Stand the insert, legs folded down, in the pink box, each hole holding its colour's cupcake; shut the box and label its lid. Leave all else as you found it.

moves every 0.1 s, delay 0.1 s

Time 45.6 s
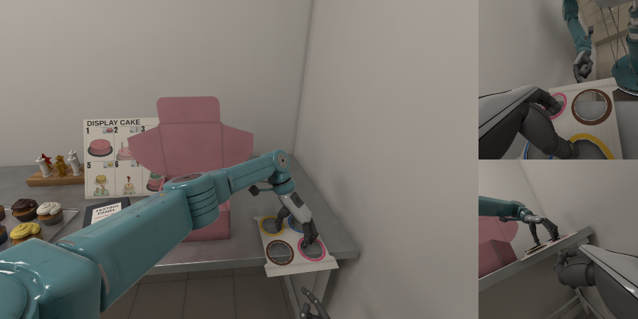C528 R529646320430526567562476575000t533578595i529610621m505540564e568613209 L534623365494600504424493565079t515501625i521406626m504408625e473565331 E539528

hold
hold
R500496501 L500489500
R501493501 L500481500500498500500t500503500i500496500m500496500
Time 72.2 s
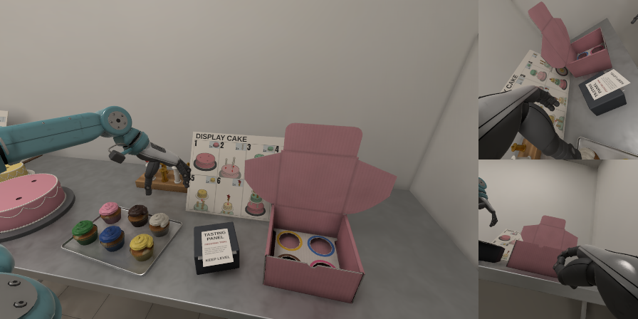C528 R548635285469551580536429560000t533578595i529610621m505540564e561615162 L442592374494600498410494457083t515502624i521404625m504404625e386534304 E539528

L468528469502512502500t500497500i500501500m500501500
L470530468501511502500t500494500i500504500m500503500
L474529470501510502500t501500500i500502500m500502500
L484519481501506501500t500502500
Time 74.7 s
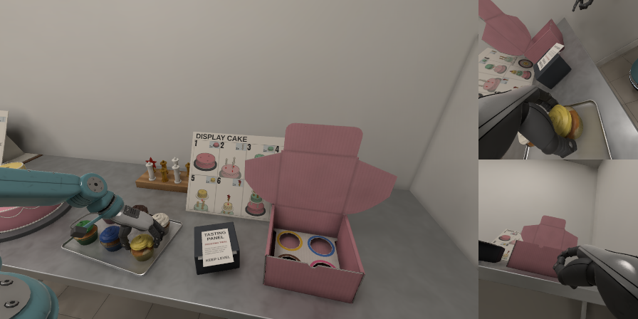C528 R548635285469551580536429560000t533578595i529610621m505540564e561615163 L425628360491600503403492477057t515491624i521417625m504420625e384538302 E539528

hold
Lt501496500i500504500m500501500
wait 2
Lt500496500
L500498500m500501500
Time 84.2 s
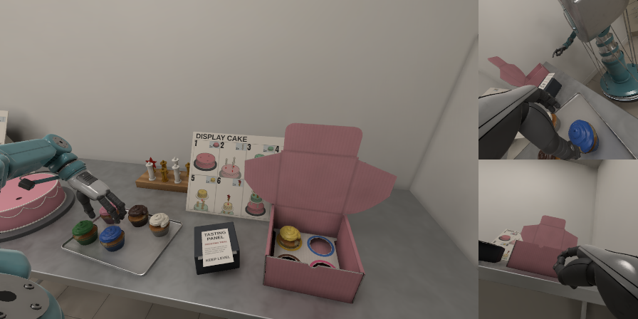C528 R548635285469551580536429560000t533578595i529610621m505540564e561615163 L400608368508600499404508525078t515500625i521407626m504407625e392545314 E539528

hold
L500512500
L500525500
L500531501
L499531501
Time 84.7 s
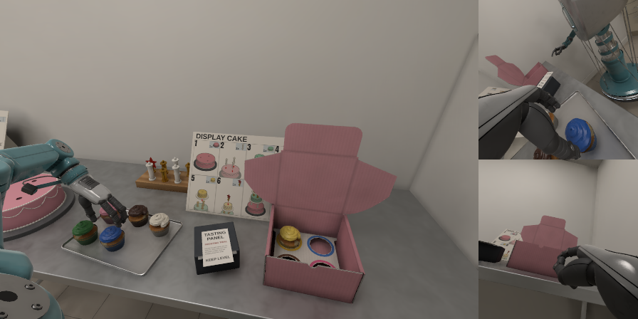C528 R548635285469551580536429560000t533578595i529610621m505540564e561615163 L400615368508600498404508525078t515500625i521407626m504407625e394550316 E539528

L500529500
L500526500
L500518500
L500510500
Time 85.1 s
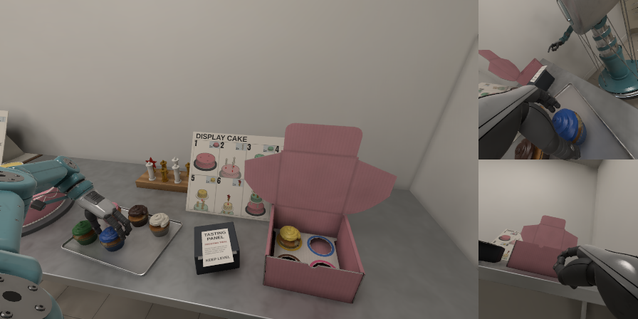C528 R548635285469551580536429560000t533578595i529610621m505540564e561615163 L400626368508600499404508525078t515500625i521407626m504407625e398557318 E539528

L500504500
hold
hold
Lt500499500i500501500m500503500
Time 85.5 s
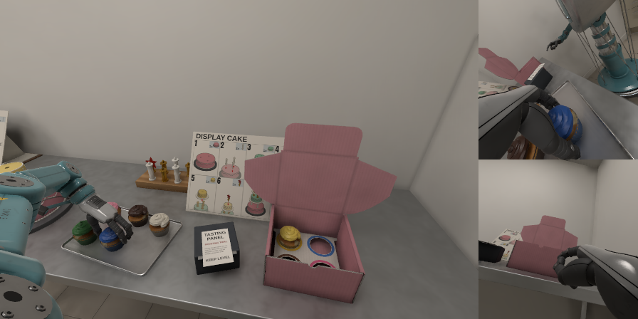C528 R548635285469551580536429560000t533578595i529610621m505540564e561615163 L400628368508600499404508525078t515500625i521407626m504407625e398558319 E539528

Lt500493500i500506500m500508500
Lt500490500i500510500m500512500
Lt500490500i500510500m500512500
Lt500491500i500510500m500505500
Lt500501500i500498500m499500500
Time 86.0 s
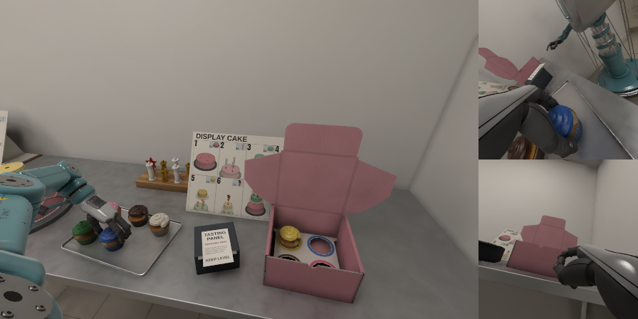C528 R548635285469551580536429560000t533578595i529610621m505540564e561615163 L400628368508600499404508525059t516492625i521417626m504418625e398558319 E539528

Lt500498500i500499500
Lm500501500
hold
Li500501500
Lt500498500m500502500
Lt500497500i500502500
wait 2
L500486500
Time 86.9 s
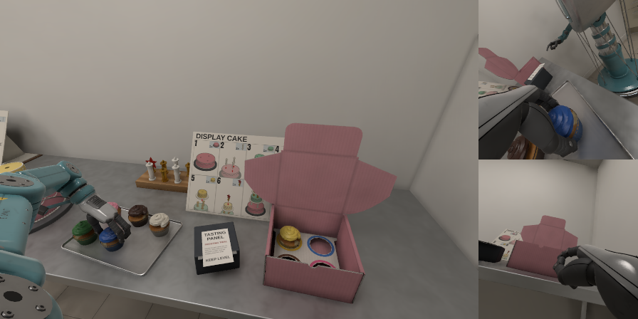C528 R548635285469551580536429560000t533578595i529610621m505540564e561615163 L400628368508600499404508525058t516491625i521417626m504418626e398558319 E539528

L502472500
L516466499
L533467498
L545471496499497500500
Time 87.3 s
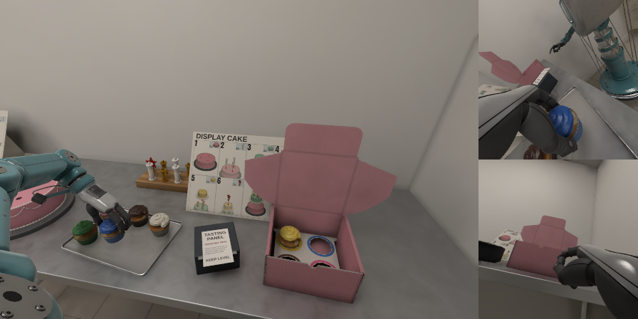C528 R548635285469551580536429560000t533578595i529610621m505540564e561615163 L406616368507600499404507526058t516491625i521417626m504418626e392546314 E539528

L549475494500494500500m500502499e487475484
L551479494500493499500
L552481494500492499500
L553482495500492499500m500501500
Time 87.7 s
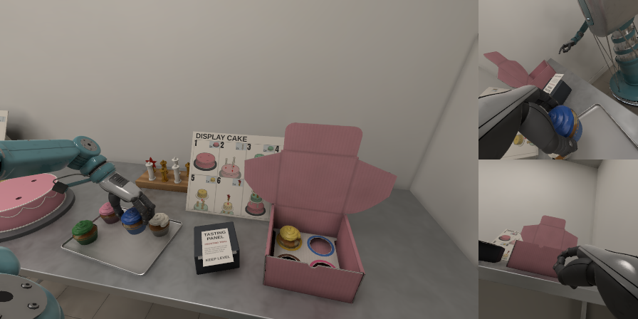C528 R548634285469551580536429560000t533578595i529610621m505540564e561615162 L427606365507600499402507516058t516491625i521417626m504419625e388537308 E539528

L554483495500493499500
L554485495500493499500
L554487495500493499500
L554487496500494499500t500497500
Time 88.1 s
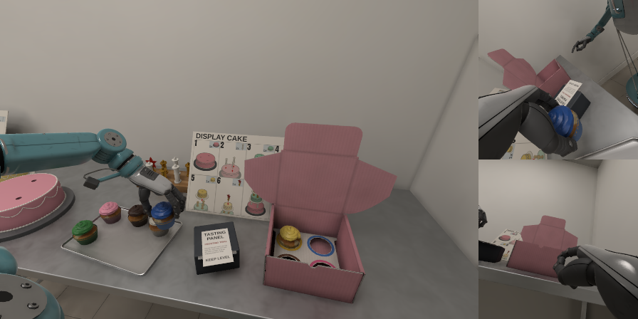C528 R548634285469551580536429560000t533578595i529610621m505540564e561615162 L450600363507600500400507506058t516491625i521417626m504419625e389536308 E539528

L554488496500494499500
L554490496500494499500
L554490497500493499500m500502500
L554491497500493499500
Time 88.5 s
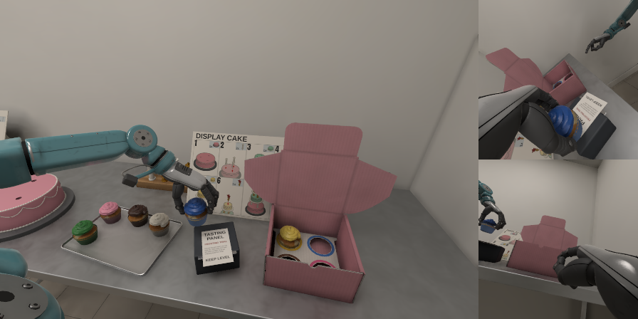C528 R548634285469551580536429560000t533578595i529610621m505540564e561615162 L473595361507600501400507497057t516490625i521417626m504419625e393544315 E539528

L555492497500494500500
L555493498500494500500i500502500
L555494499500493500500
L555495499500493499500
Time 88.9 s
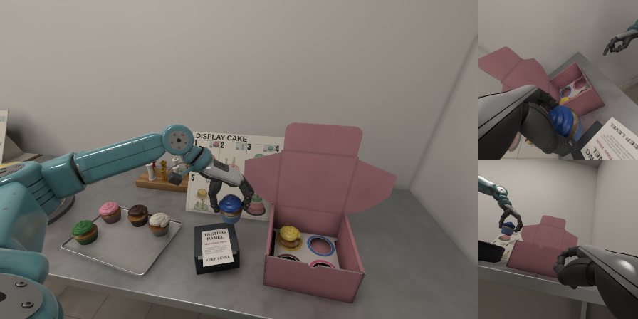C528 R548634285469551580536429560000t533578595i529610621m505540564e561615162 L496592360507600501401507488057t516490625i521418626m504419625e407559325 E539528

L555496499500493499500t500497500
L555497499500493500500e547513518
L555498500500493500500
L555500501501493500500
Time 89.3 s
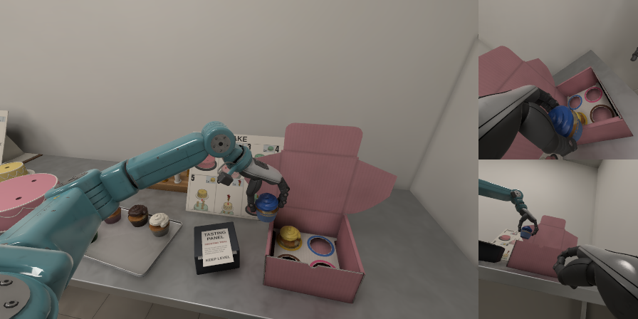C528 R548635285469551580536429560000t533578595i529610621m505540564e561615163 L520591360507600501403507478056t516490625i521418626m504419625e428565333 E539528

L555502501501494500500
L555504502
L554506503
L552511506500499499500
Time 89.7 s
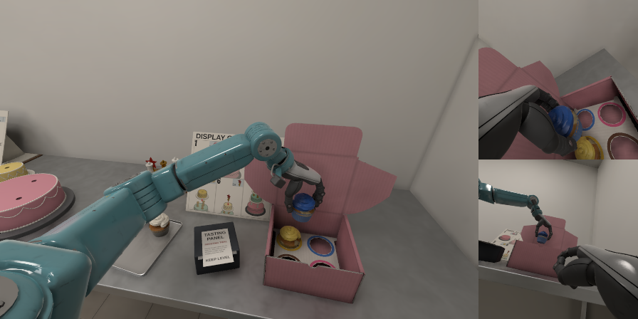C528 R548635285469551580536429560000t533578595i529610621m505540564e561615163 L543592361507600502404507473056t516490625i521418626m504419625e450568335 E539528

L547515508
L529512506
L510505502
L500501501
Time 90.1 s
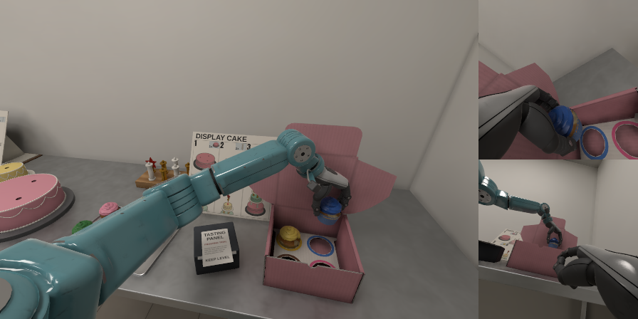C528 R548635285469551580536429560000t533578595i529610621m505540564e561615163 L556597362507600502404507472056t516490625i521418626m504419625e463568334 E539528

hold
Lm500502500
hold
L499502500
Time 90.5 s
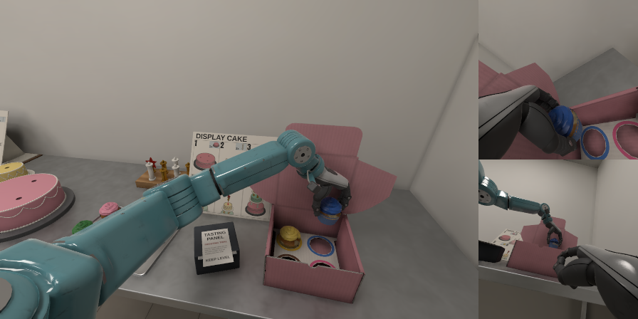C528 R548635285469551580536429560000t533578595i529610621m505540564e561615163 L556597363508600502404508472056t516490625i521418626m504420625e463568334 E539528

L499514500
L500528500t499497499
L500535500
L500535500
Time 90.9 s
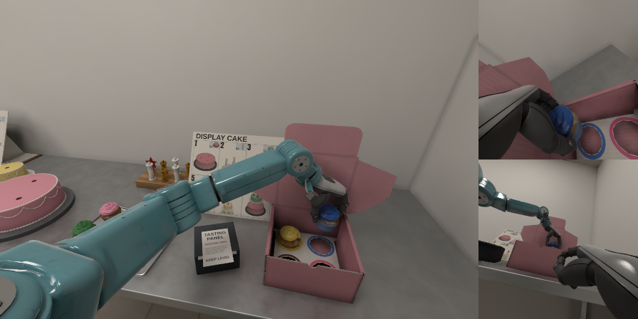C528 R548635285469551580536429560000t533578595i529610621m505540564e561615163 L556606363508600502404508472056t515490624i521418626m504420626e462573332 E539528

L500535499t500496500i500503499m500503499
L500535499
L499531500
L499526500
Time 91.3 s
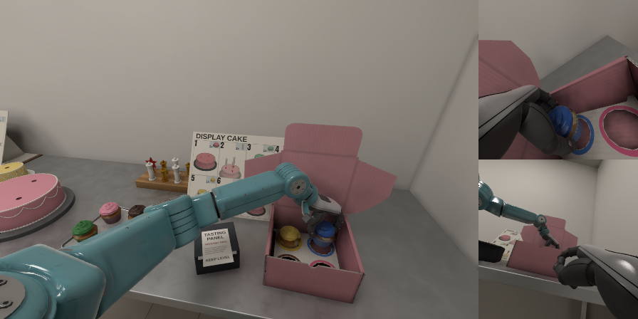C528 R548635285469551580536429560000t533578595i529610621m505540564e561615163 L556621362508600502404508472055t515490624i521419625m504421625e462579330 E539528

L501520500e501504497
L502515500
L501509501
L500506500t501496500i500501500
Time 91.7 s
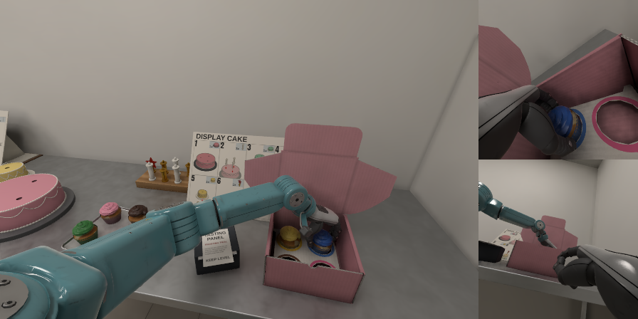C528 R548635285469551580536429560000t533578595i529610621m505540564e561615163 L556628362508600502404508472054t515489624i521419625m504421625e463581328 E539528

Lt500499500m500501500
Lt500501500i500499500m500499500
Lt500502500i500498500m500498500
Lt500502500i500497500m500497500
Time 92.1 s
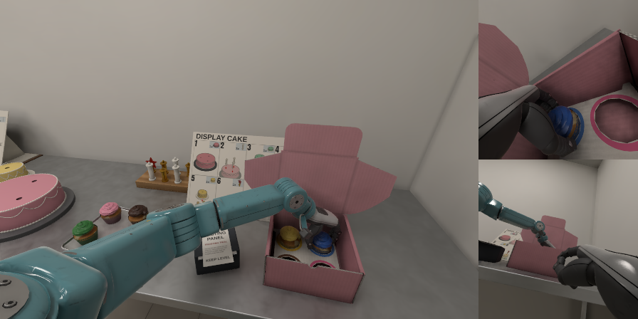C528 R548635285469551580536429560000t533578595i529610621m505540564e561615163 L556628362508600502404508472057t515491624i521418625m504420625e463581328 E539528

Lt500503500i500497500m500497500
Lt500505500i500494500m500493500
Lt500506500i500494500m500492500
Lt500503500
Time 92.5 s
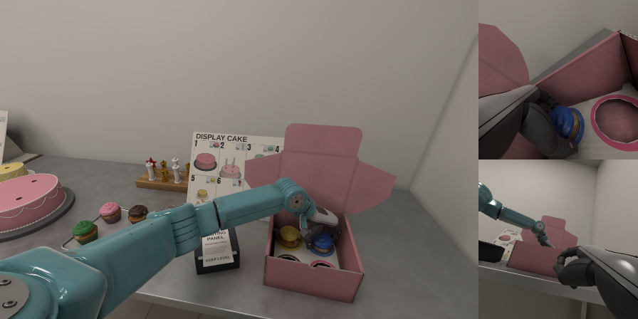C528 R548635285469551580536429560000t533578595i529610621m505540564e561615163 L556628363508600502404508472068t515495624i521412625m504413625e463581328 E539528

hold
hold
hold
L500476500
L500451500t500502500i500497500m501498500
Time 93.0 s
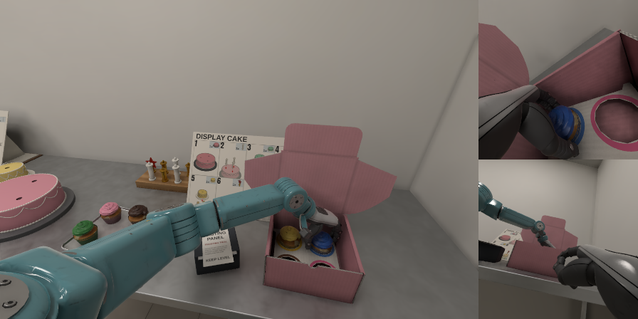C528 R548635285469551580536429560000t533578595i529610621m505540564e561615163 L556625362508600502404508472071t515496624i521411625m504410625e463580329 E539528

L499439500t500503500i500496500m501496500
L495444499
L476458499
L456474499
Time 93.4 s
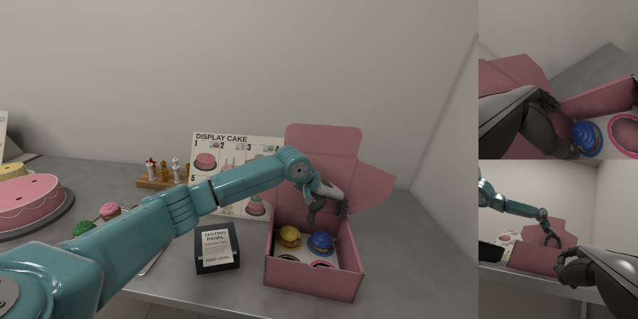C528 R548635285469551580536429560000t533578595i529610621m505540564e561615163 L552602362508600503404508472077t515499624i521407625m504407625e458572333 E539528

L443487503500499501500
L441494507499499502500e446493501
L441498510
L441500512499500502500
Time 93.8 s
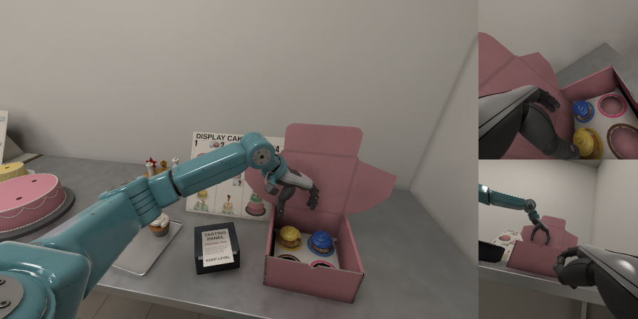C528 R548635285469551580536429560000t533578595i529610621m505540564e561615163 L528598365506600502405507471078t515499624i521407625m505406625e436569334 E539528

L441501513499500502500
L442502513499499502500
L442503514499499502500
L442503515499500502500
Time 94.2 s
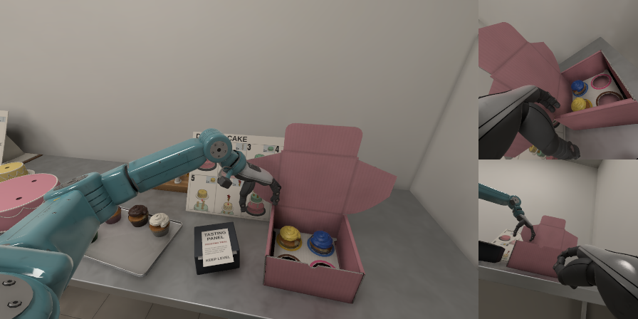C528 R548635285469551580536429560000t533578595i529610621m505540564e561615163 L503599370504600502405504470078t515499624i521407625m505406625e417564329 E539528

L442503515499500502500
L443503515499499502500
L443504515499499502500
L443504515499499502500
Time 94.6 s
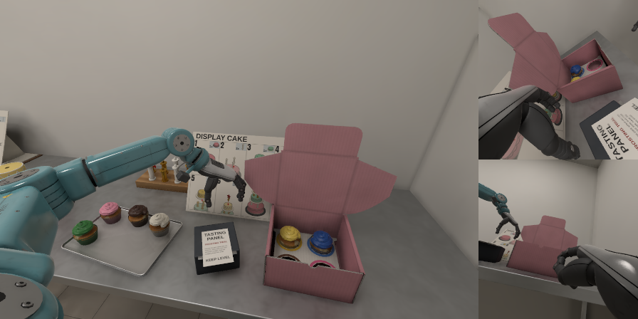C528 R548635285469551580536429560000t533578595i529610621m505540564e561615163 L479600377502600501405502469078t515499624i521407625m505406625e403557323 E539528

L442504515
L442504515499500502500
L443505515499500502500
L443506516499499502500
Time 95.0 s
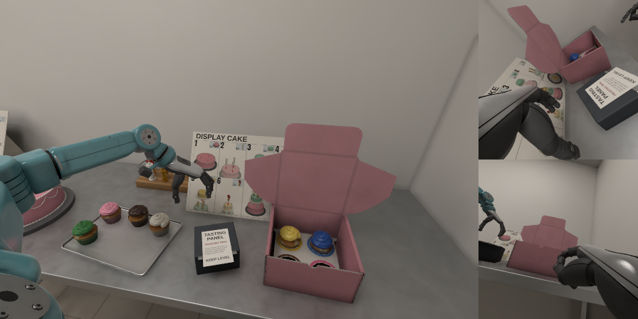C528 R548635285469551580536429560000t533578595i529610621m505540564e561615163 L455602383500600499405499469078t515499624i521407625m505406625e396549318 E539528

L442506515499499502500
L443506514499499503500
L443506514499499503500
L443507513499499503500
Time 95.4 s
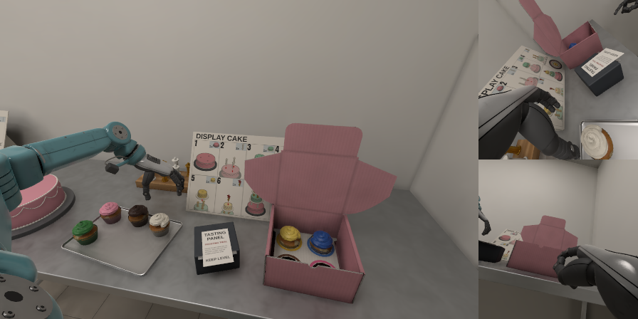C528 R548635285469551580536429560000t533578595i529610621m505540564e561615163 L430604390497600498406496467078t515499624i521407625m505406625e395548317 E539528

L443510509
L447511505499500502500
L466508502
hold
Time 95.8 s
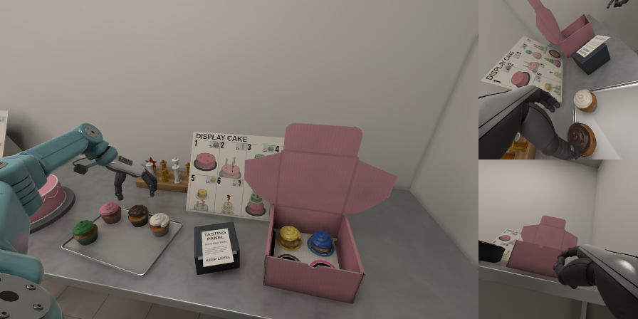C528 R548635285469551580536429560000t533578595i529610621m505540564e561615163 L410608392496600497406495467078t515499624i521407625m505406625e400553320 E539528

hold
hold
L500500500
hold
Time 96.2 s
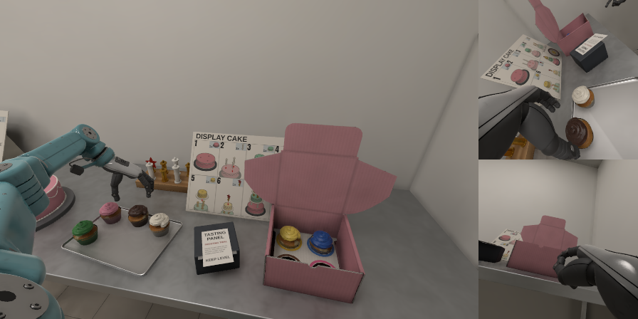C528 R548635285469551580536429560000t533578595i529610621m505540564e561615163 L409608392495600497406494467078t515499624i521407625m505406625e400554320 E539528

hold
L500512501
L499525502
L499532502
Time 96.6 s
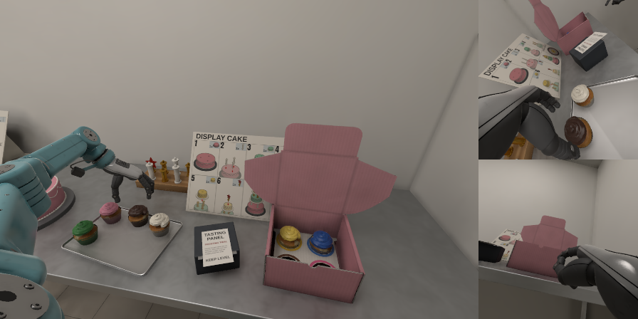C528 R548635285469551580536429560000t533578595i529610621m505540564e561615163 L409613393495600497406494467078t515499624i521407625m505406625e401556321 E539528

L499531502
L499529502
L500525501
L501518500
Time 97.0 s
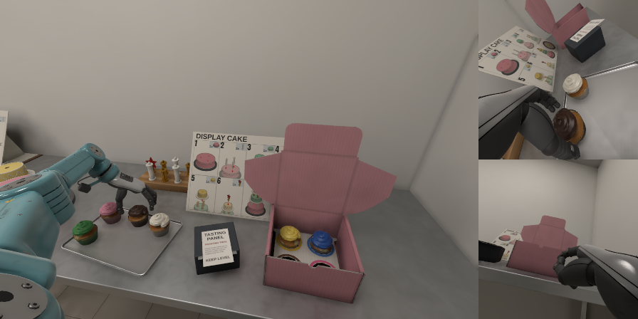C528 R548635285469551580536429560000t533578595i529610621m505540564e561615163 L409625393495600497406494467078t515499624i521407625m505406625e408562325 E539528

L500510500
L500504500
hold
hold
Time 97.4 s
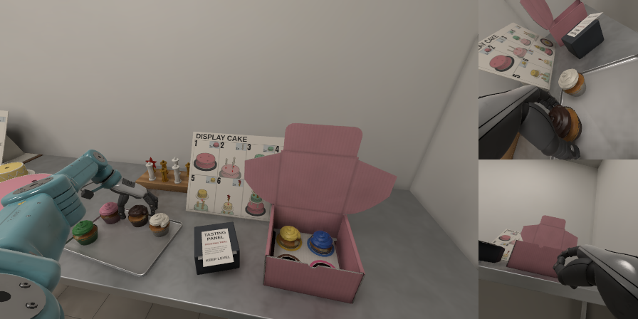C528 R548635285469551580536429560000t533578595i529610621m505540564e561615163 L409628393494600497406494467078t515499624i521407625m505406625e409564325 E539528

Lt500497500i500504500m500503500
Lt500491500i500509500m500509500
Lt500488500i500513500m500512500
Lt500488500i500512500m500512500
Lt500499500i500501500m499500500
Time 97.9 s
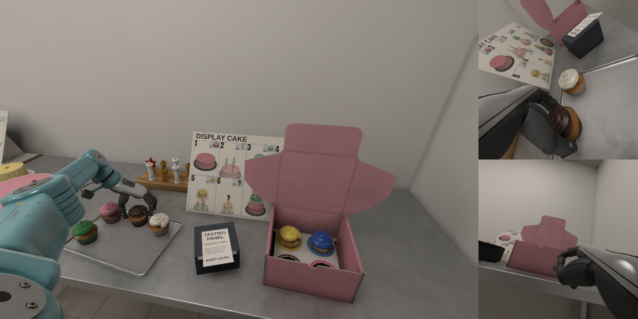C528 R548635285469551580536429560000t533578595i529610621m505540564e561615163 L409628393494600497406494467058t515491624i521417625m505418625e409564325 E539528

Lt500498500i500501500
Lm500497500
Lt500495500i500503500m500501500
hold
Li500504500
